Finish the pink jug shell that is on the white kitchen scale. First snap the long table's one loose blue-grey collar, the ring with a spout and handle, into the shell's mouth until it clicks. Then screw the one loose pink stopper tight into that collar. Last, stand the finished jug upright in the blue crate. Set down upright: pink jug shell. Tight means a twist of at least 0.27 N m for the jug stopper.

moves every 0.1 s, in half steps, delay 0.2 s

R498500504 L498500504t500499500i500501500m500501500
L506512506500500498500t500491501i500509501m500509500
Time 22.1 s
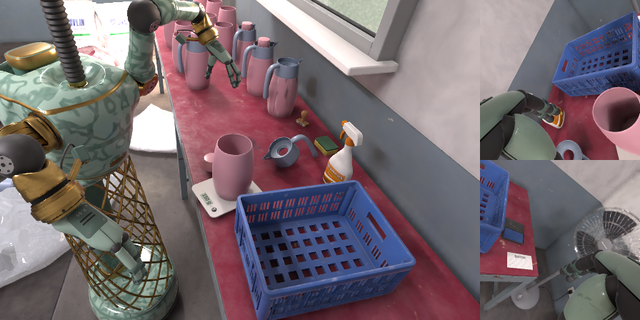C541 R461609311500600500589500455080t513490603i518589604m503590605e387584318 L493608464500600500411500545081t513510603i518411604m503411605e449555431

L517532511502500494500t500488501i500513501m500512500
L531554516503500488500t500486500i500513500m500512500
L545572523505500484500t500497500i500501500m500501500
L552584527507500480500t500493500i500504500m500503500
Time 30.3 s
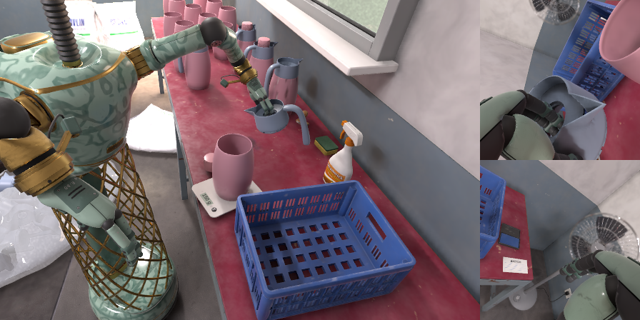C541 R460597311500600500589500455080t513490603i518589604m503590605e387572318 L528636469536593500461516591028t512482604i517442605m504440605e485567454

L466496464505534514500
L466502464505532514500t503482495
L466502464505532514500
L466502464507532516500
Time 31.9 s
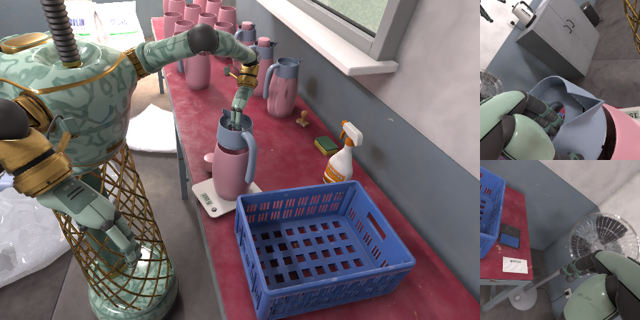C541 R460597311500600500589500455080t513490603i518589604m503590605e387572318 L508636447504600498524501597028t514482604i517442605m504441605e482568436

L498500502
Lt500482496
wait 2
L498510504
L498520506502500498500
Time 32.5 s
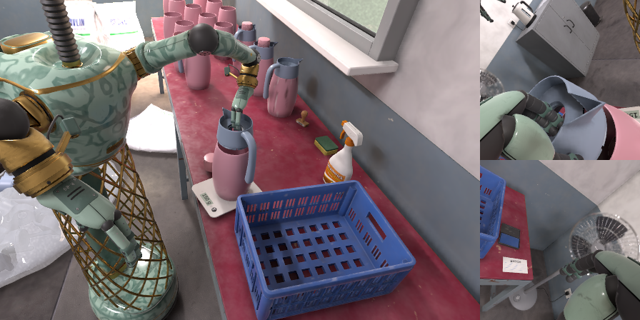C541 R460597311500600500589500455080t513490603i518589604m503590605e387572318 L508636447504600498524500597028t513482604i517442605m504441605e482568436

L498520504
L498516502
L498514502
L496514502
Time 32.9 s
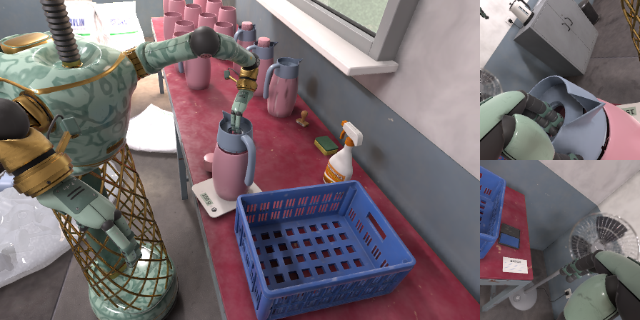C541 R460597311500600500589500455080t513490603i518589604m503590605e387572318 L508640447505600499524499597028t513482604i517442605m504441605e483570436

hold
L498502502
hold
hold
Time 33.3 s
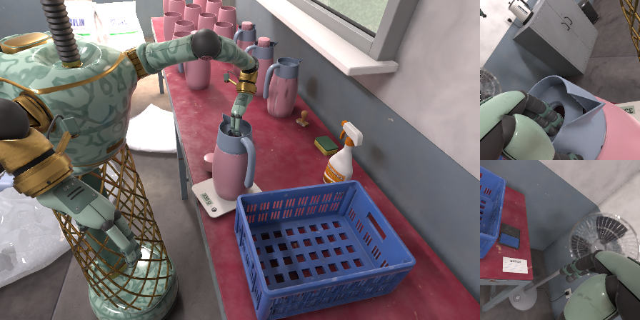C541 R460597311500600500589500455080t513490603i518589604m503590605e387572318 L508641447505600499524499597028t513482604i517442605m504441605e483571436

Lt500491498i500506499m500503499
Lt501500500i500501500m500501500
Lt500501500i500498500m500499500
Lt500502500i500497500m500497500
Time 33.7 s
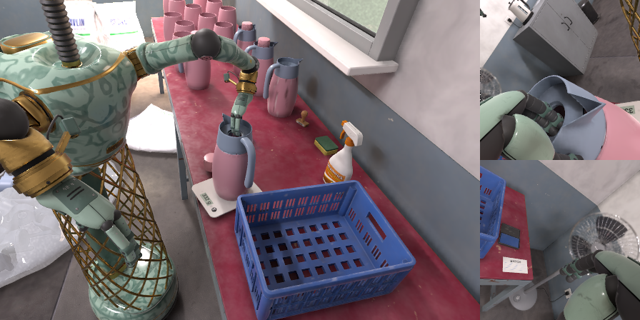C541 R460597311500600500589500455080t513490603i518589604m503590605e387572318 L508641447505600499524499597030t513483604i517442605m504440605e483571436

Lt500503500i500496500m500496500
Lt500507500i500492500m500492500
Lt500506500
Lt500503500
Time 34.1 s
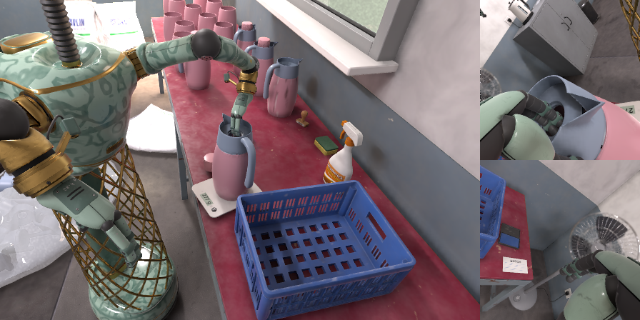C541 R460597311500600500589500455080t513490603i518589604m503590605e387572318 L508642447505600499524499597039t513487605i517436605m504435606e483571436

hold
hold
L498490502
L498470502
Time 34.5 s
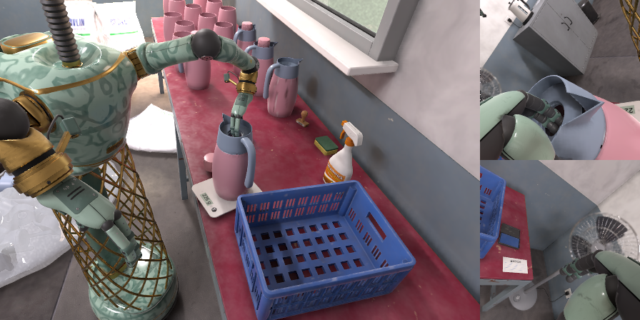C541 R460597311500600500589500455080t513490603i518589604m503590605e387572318 L508642447505600499524499597046t513490605i517432605m504431605e483571436

L498448502
L498432500
L498438494488498505500
L499458484469492512500i501499500e505482544
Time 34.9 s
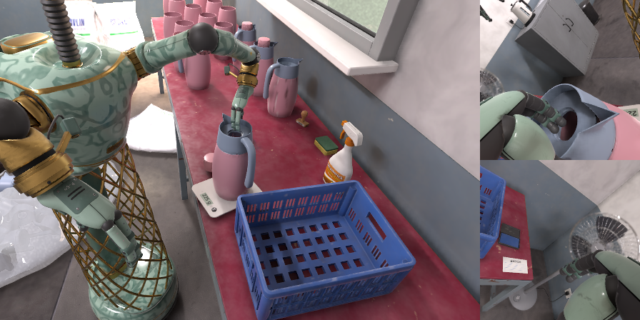C541 R460597311500600500589500455080t513490603i518589604m503590605e387572318 L508631447505600499524499597046t513490605i517432605m504431605e480565436

L503478478457488517500e512488569
L505490478453488519500e514498575
L505496482459490516500e512506565
L501496484471492510500e509508550
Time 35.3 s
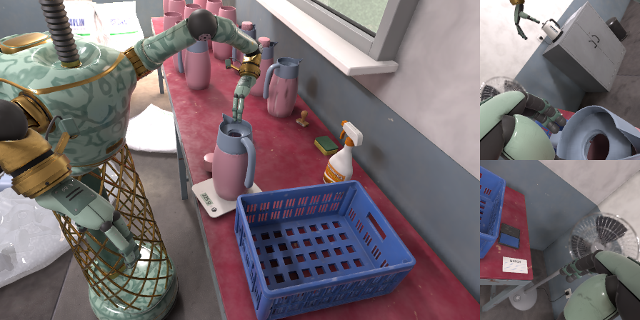C541 R460597311500600500589500455080t513490603i518589604m503590605e387572318 L509625441495596472516529594046t513490605i518431605m504431605e481562448

L499498490482494505500e504506530
L496498494e503504514
hold
hold
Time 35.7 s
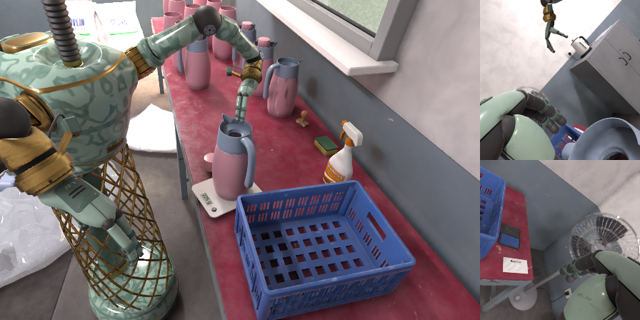C541 R461597311500600500589500455080t513490603i518589604m503590605e387572318 L509624439492590457510543590046t513490605i518431605m504431605e482562456

hold
Lt504498500i500497500
Lt525485499i500487499m500491501
L498500502t542465488i502469493m500471500
Lt540448473i503461484m500454490
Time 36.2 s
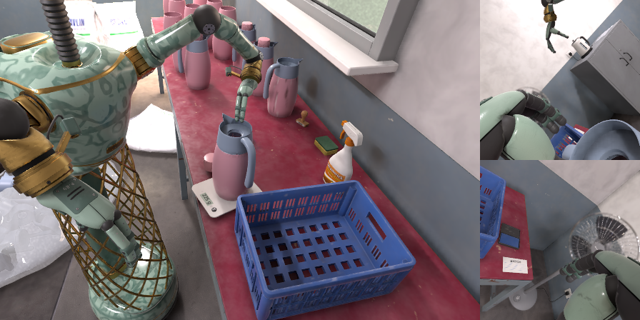C541 R460597311500600500589500455080t513490603i518589604m503590605e387572318 L509624438492590457510543590046t516489605i518429605m504431606e482562456

Lt516442463i504465479m500454480
Lt490452468m500470481
Lt487474481
Lt492491494i500496495m500495495
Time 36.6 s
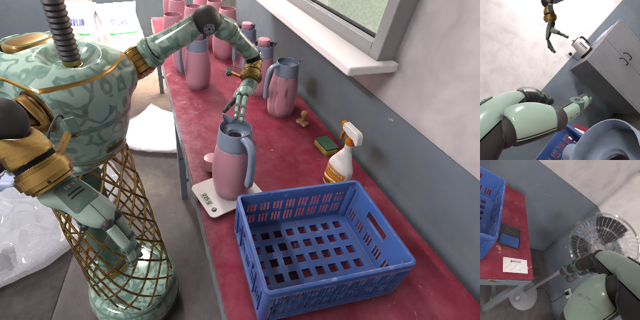C541 R460597311500600500589500455080t513490603i518589604m503590605e387572318 L509624438492590458510543590035t562431574i522386588m503380594e482562456

Lt495497499
L498510502t497499500
L498526500t497499500
L498542500
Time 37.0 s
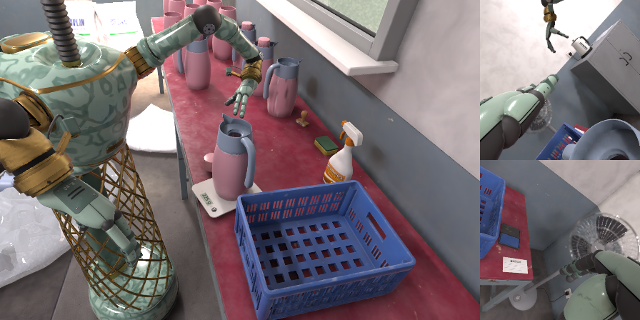C541 R460597311500600500589500455080t513490603i518589604m503590605e387572318 L509624438492590458510543590025t549414563i522380581m503371586e482563456

L498556500498500502500
L498562500
L498562502
L498554502
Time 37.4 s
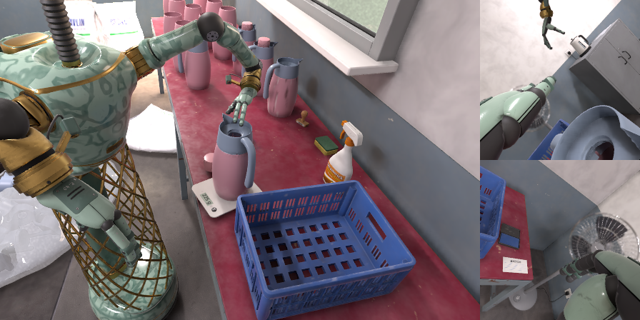C541 R460597311500600500589500455080t513490603i518589604m503590605e387572318 L509634438491590457509544589025t547413563i522380581m503371586e486570457

L496542500
L496530500
L496520500
L498516502
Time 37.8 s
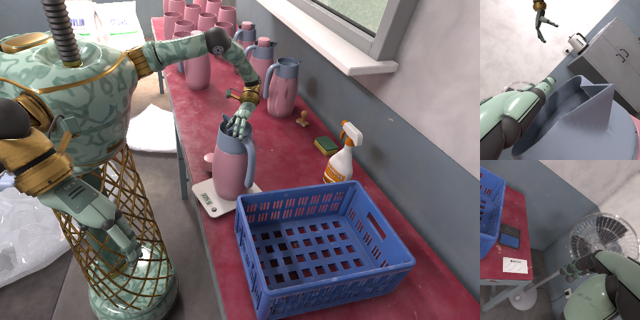C541 R461597311500600500589500455080t513490603i518589604m503590605e387572318 L509645438491590457509544589025t547413563i522380581m503371586e489578458

L498516502t499499500
L500520500i500501501
L502522500i501501501
L502522500i501503504
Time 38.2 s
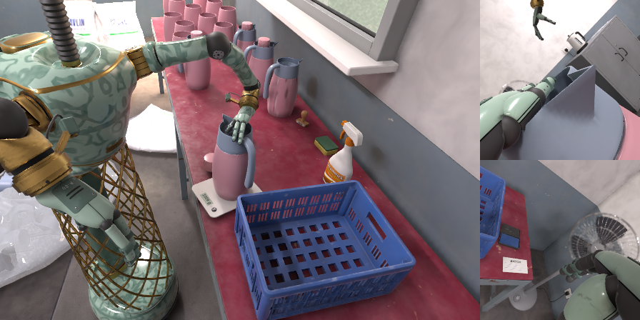C541 R460596311500600500589500455080t513490603i518589604m503590605e387572318 L509648438491590457510544589025t547413563i522378579m503371585e490580458

hold
L500516500
L498508500i500503505m501502502
L500498500t501500500i500502503
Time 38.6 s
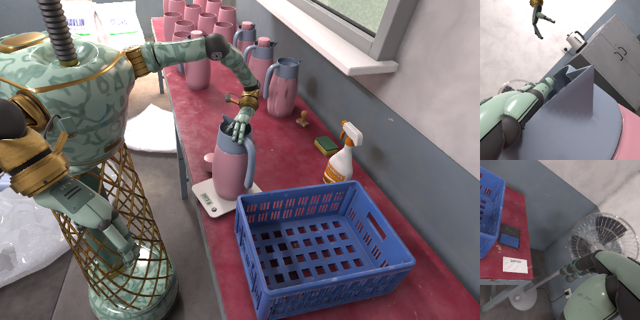C541 R460597311500600500589500455080t513490603i518589604m503590605e388572318 L509648438491590457509543590026t546412562i523377578m503370584e490581458

L500482500i500504505
L484474503t501501500i500502503
L460472506502502498500t499500500i500502502m500499499
L456486509i500500499
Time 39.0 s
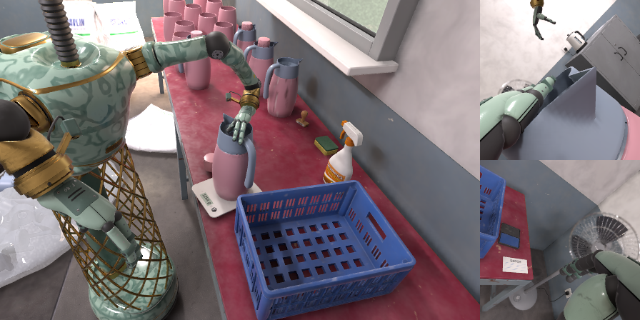C541 R461597311500600500589500455080t513490603i518589604m503590605e387572318 L510646438491590457509543590024t547413562i523380582m504372586e489576457

L470508506502500500500
L486522503
L496524500t501500500i500499499
L500520502
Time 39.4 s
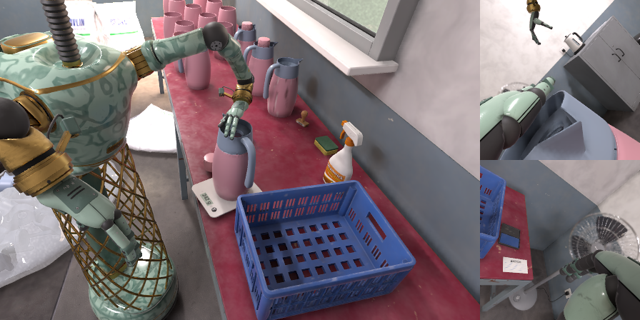C541 R460596311500600500589500455080t513490603i518589604m503590605e387572318 L502645439491591459510542590024t546413562i523380582m504371586e488574457

L500518502
L500518502
L502520502t499501502m499500501
L504520502t500501503
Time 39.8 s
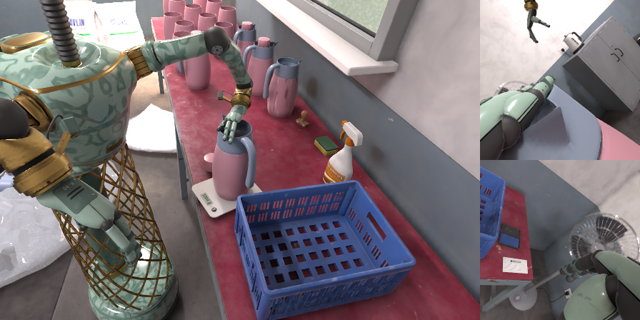C541 R460596311500600500589500455080t513490603i518589604m503590605e387572318 L502648439491591459510542590024t548412561i523379581m504371585e489576457

Lt499501503i499501501
L504512502i499501502m499502502
L502506502t498501503
L502494502m500503503
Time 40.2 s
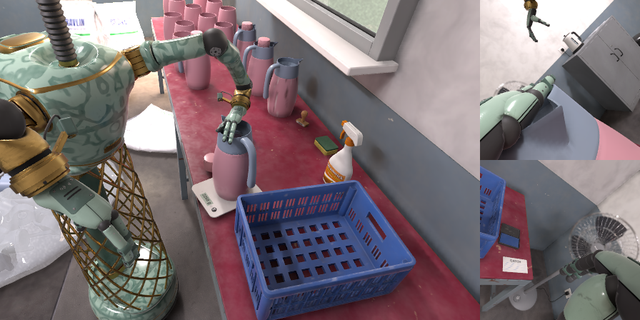C541 R460597311500600500589500455080t513490603i518589604m503590605e388571318 L502648439491591459510542590026t548412561i523379581m504368582e489577457

L502478502t500502502m500504504
L500456502t499501501i500501501m500503503
L494432502t500500499m500501501
L490420503i500499499m500497496
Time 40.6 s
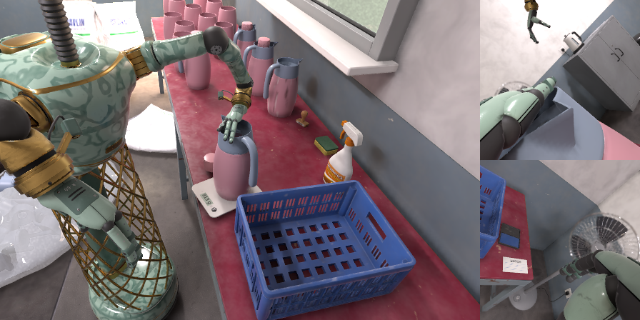C541 R461597311500600500589500455080t513490603i518589604m503590605e387572318 L503645439491591459510542590025t546414564i522380582m504373588e487572456

L492420500t500499499m500497496
L496432500
L500450500t500499499
L500472500
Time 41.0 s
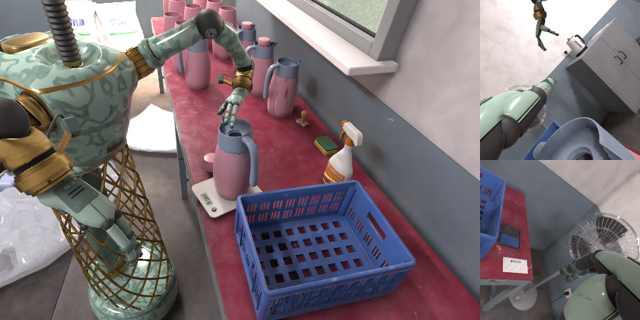C541 R460596311500600500589500455080t513490603i518589604m503590605e387572318 L503628439492591459510542590024t546413563i522379581m504374590e481561454

L500490502
hold
hold
hold
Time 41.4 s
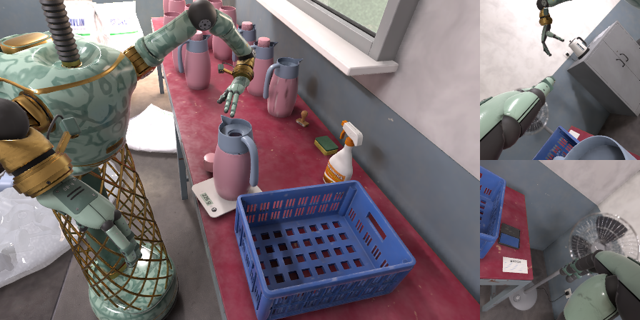C541 R461597311500600500589500455080t513490603i518589604m503590605e387572318 L503623439491591459510542590023t546412562i522379581m504374590e480559454

hold
hold
L510518499
L526536496
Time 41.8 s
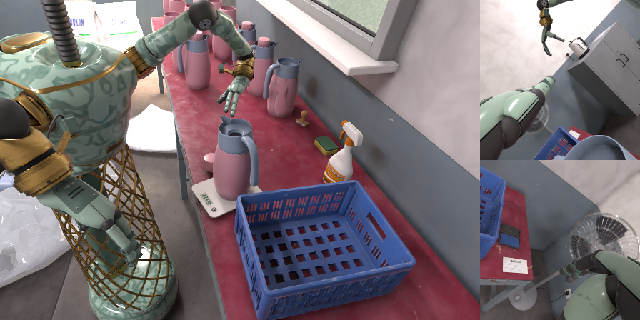C541 R460597311500600500589500455080t513490603i518589604m503590605e387572318 L503623439491591459510542590023t546412562i522379581m504374590e480559454

L538552496
L542560498
L538562498500498498500
L532562498
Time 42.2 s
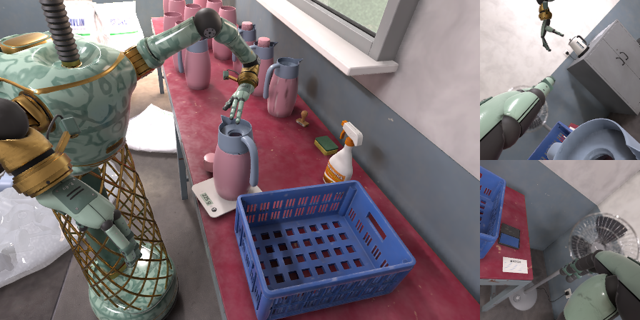C541 R461597311500600500589500455080t513490603i518589604m503590605e387572318 L510633438491591459510542590023t546412562i522379581m504374590e486569455

L518554499
L502542500
L496530500
L496522502
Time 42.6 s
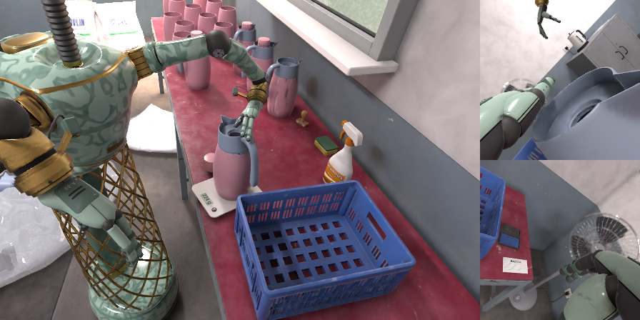C541 R461597311500600500589500455080t513490603i518589604m503590605e387572318 L515644438491591459510542590023t546412562i522379581m504374590e490580457

L498520502m500498498
L500520502i500502502
L500524502m501500499
L502526502t501501501i501502502
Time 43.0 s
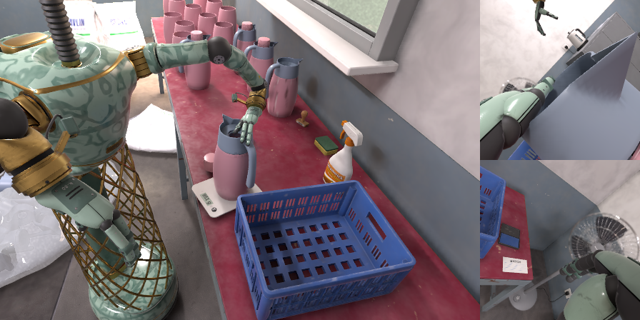C541 R460596311500600500589500455080t513490603i518589604m503590605e387572318 L515648438492590458510543590026t546412562i522378580m503369584e490583458

L500524502i501501500
L500518502m500502502
L500510502
L498500502t501500500m500503502
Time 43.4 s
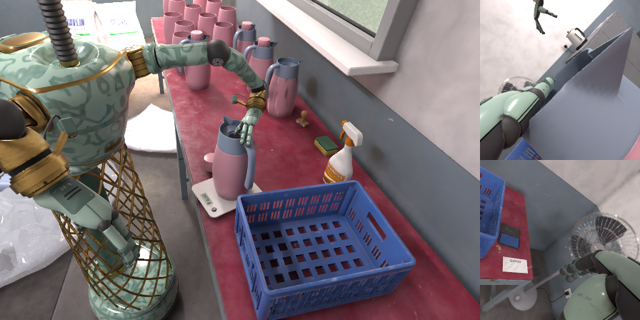C541 R460597310500600500589500455080t513490603i518589604m503590605e388572318 L515649438492591459510542590026t546413563i523380581m504368583e491585458

L498484502i500500501m500503502
L496466502m500503501
L494440502m499502500
L492422502t499500500m499499498e484446497
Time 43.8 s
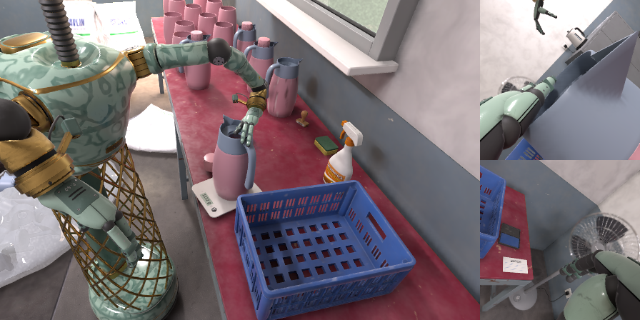C541 R461597311500600500589500455080t513490603i518589604m503590605e387572318 L516647438492591459509542590025t548413563i523380581m504372587e490580457

L492418500m500499499e480446499
L494424500i500500499m500499500
L496442498
L498462500
